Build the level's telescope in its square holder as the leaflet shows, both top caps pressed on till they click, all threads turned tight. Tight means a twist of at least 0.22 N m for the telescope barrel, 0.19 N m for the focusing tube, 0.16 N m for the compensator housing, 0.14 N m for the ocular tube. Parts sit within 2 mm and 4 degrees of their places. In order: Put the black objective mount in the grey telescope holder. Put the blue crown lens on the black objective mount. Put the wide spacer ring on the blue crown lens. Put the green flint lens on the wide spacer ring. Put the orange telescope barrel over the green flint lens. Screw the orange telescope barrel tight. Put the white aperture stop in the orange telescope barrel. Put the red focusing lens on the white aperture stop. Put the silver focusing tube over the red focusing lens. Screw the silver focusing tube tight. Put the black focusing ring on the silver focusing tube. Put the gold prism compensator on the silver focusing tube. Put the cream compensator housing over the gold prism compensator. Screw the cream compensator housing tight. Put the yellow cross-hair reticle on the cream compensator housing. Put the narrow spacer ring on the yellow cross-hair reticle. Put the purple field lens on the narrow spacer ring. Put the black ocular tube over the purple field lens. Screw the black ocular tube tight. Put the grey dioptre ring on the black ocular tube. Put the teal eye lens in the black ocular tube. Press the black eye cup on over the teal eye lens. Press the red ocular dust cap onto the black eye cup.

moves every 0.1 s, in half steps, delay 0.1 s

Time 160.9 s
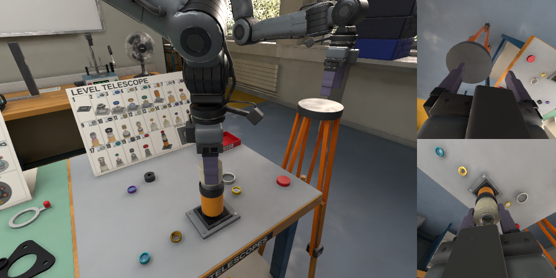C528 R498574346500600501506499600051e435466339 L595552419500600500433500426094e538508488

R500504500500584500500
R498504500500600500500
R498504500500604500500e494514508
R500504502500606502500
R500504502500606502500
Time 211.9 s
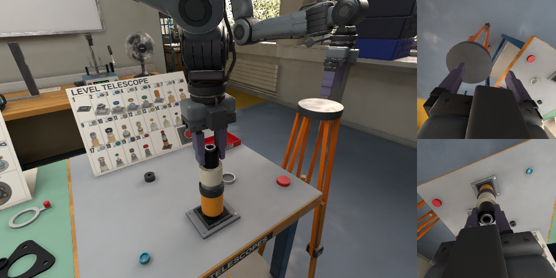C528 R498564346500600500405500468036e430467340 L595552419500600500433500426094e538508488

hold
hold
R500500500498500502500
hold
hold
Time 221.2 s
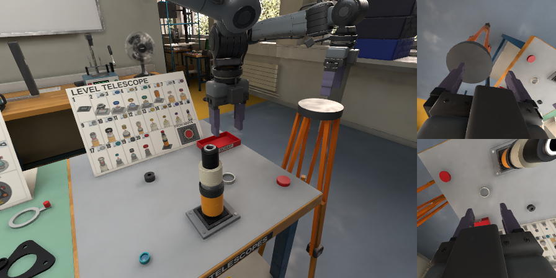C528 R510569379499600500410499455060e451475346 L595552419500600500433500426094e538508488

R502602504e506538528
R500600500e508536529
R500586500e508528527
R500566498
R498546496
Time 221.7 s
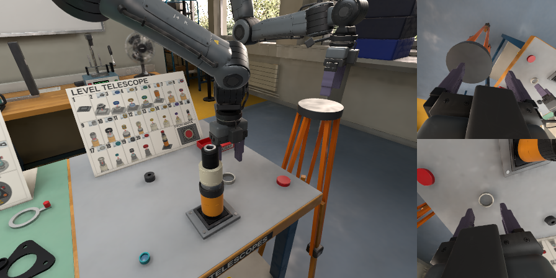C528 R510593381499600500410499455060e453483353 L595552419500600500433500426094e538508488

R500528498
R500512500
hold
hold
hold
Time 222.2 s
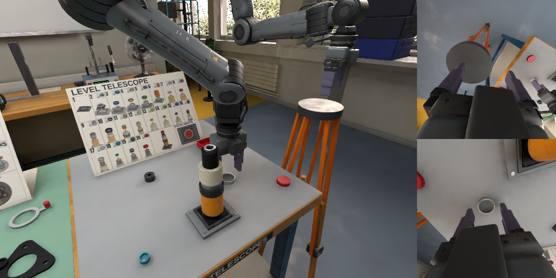C528 R510600381500600500411500455060e454486355 L595552419500600500433500426094e538508488

R500508500
R500518500
R500526502
R500526502
R500520500
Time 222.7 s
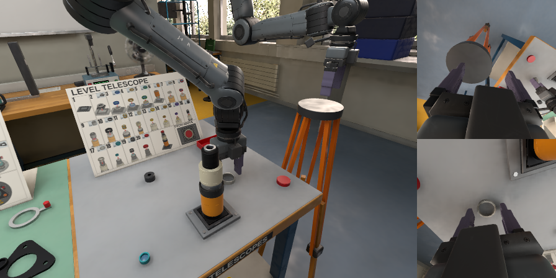C528 R510604381500600500411500455060e455487357 L595552419500600500433500426094e538508488

R500514500
hold
hold
R502500498502500500480
hold
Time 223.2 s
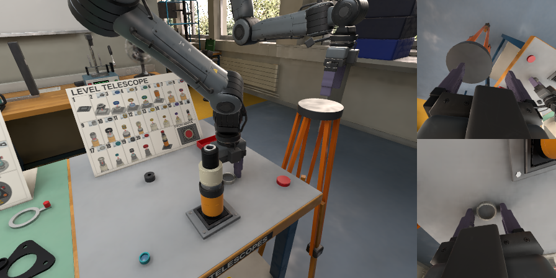C528 R510607381500600500411500455060e456489359 L595552419500600500433500426094e538508488

hold
hold
hold
hold
hold
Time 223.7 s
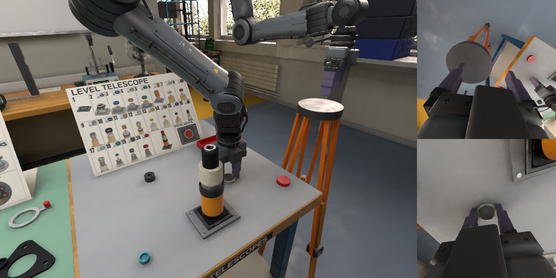C528 R511607381500600501411500455044e456489359 L595552419500600500433500426094e538508488

hold
R500484500
R500464500500498500500
R498440498498496500500e486474469
R498420500500494500500e486466463
R500406500500492500500e484462463
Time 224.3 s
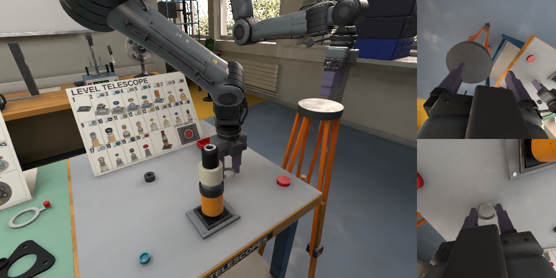C528 R510599381500600500411500454044e454486355 L595552419500600500433500426094e538508488

R500400500500492502500e488462467
R500398498502492502500e492462469
R498398496502492502500e494462470
R495398488500492502500e494458470
R491402477500492502500e490454469
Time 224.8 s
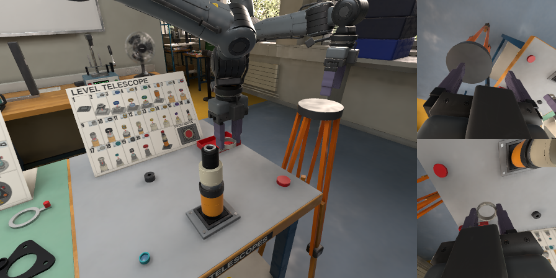C528 R510569380500600500415501447044e450473344 L595552419500600500433500426094e538508488

R487416459500492502500e484444465
R480432443500492502500e481426459
R473452426502492500500e464422462
R469470414502492500500e450442475
R468486412500492502500e447466487
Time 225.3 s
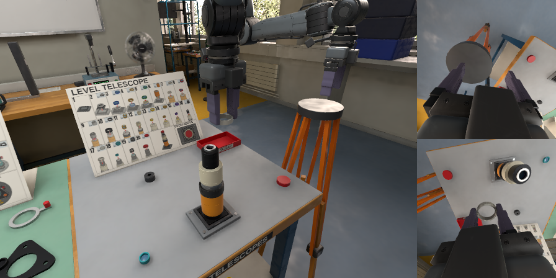C528 R505550365500600500420500440044e441455335 L595552419500600500433500426094e538508488

R471496416500494500500e452474493
R476502430500496500500
R481504449500496500500
R490506471
R495508488
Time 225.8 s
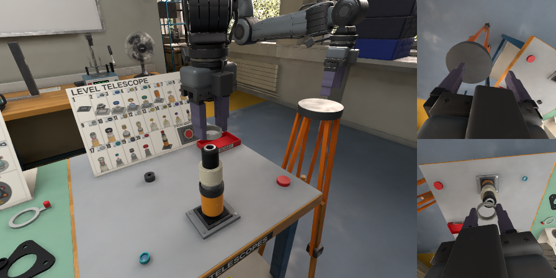C528 R498550346500600501423500436044e433451334 L595552419500600500433500426094e538508488

R498506496
hold
hold
R500512502
R500524502
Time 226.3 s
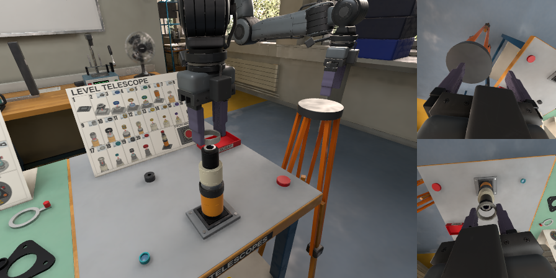C528 R498551345500600501423500436044e433451334 L595552419500600500433500426094e538508488

R500526502
R502522500
R500522500
R500520502
R500520500
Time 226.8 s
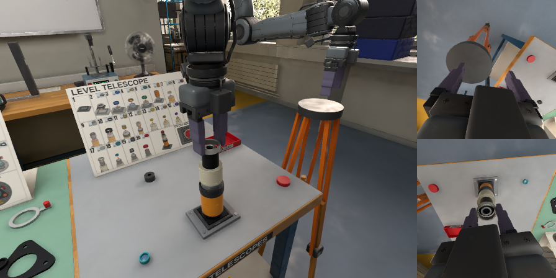C528 R498558346500600501423500436044e434455335 L595552419500600500433500426094e538508488

R500520498
R500520500
R500518500
R500518500
R500520500
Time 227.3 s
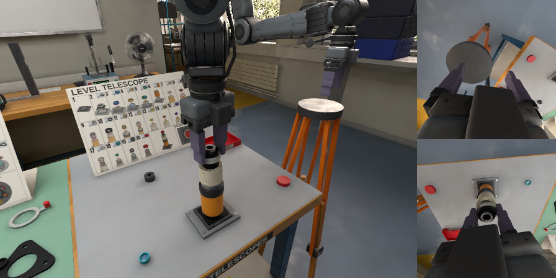C528 R498563346500600501423500436044e435457336 L595552419500600500433500426094e538508488

R500518500
R500514500
R500508500
hold
hold
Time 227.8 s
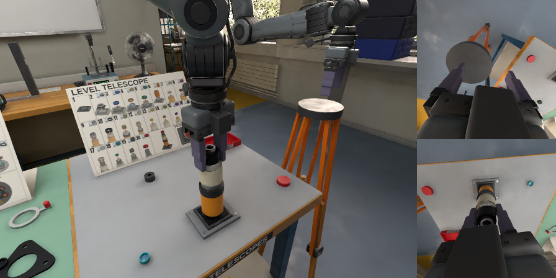C528 R498566346499600501423500436044e436459336 L595552419500600500433500426094e538508488

R500502500500500500511
hold
hold
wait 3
R500490500
R500476500
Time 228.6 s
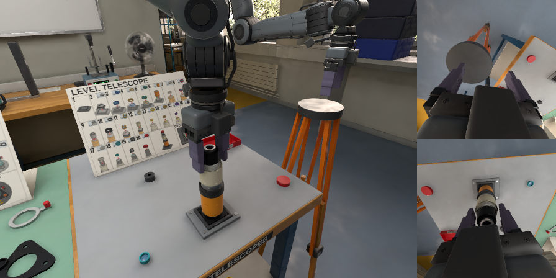C528 R498566346499600501423500436055e436459336 L595552419500600500433500426094e538508488

R500454498
R498430498e487464487
R492420494500500500496e481458487
R483424487e471460490
R469448478500500500493
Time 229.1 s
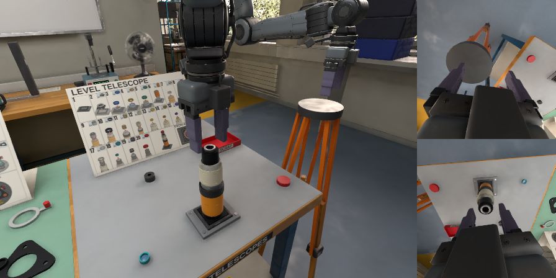C528 R497550345500600500423500436055e430450333 L595552419500600500433500426094e538508488

R454484465
R443522458500500500496
R439550454
R439566454500500500496
R441572456
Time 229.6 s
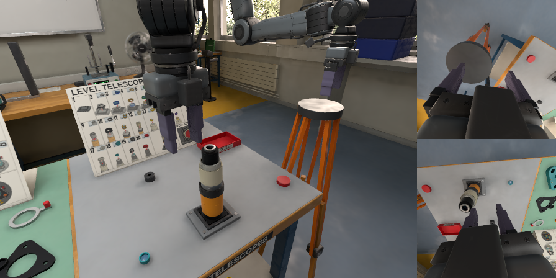C528 R485551335500600500423500436044e420448335 L595552419500600500433500426094e538508488

R443574456500500500497
R445576456
R448580461e502520506
R452584467e510526507
R464588472e519538509
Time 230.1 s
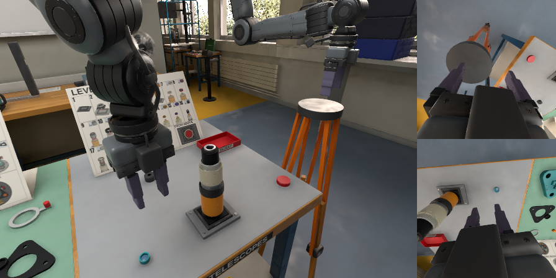C528 R468574323500600501423500436037e417454337 L595552419500600500433500426094e538508488

R471592478e529548512
R483586487e535548512
R492572494
R496554498498500500500
R500534500
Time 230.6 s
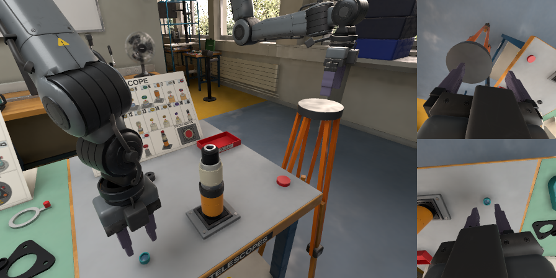C528 R463597318500600501423500436037e426467341 L595552419500600500433500426094e538509488

R500518500
hold
R500500500
hold
hold
R500508500
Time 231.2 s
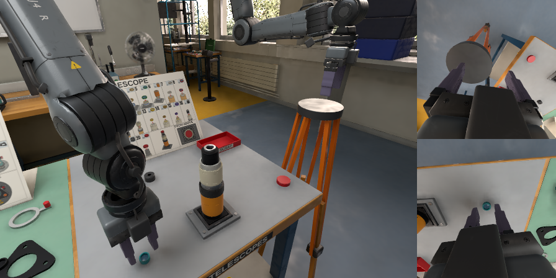C528 R462600318500600500423500436037e427469342 L595552419500600500433500426094e538509488

R500518500
R500524502
R500524500
R500520500
R500514500
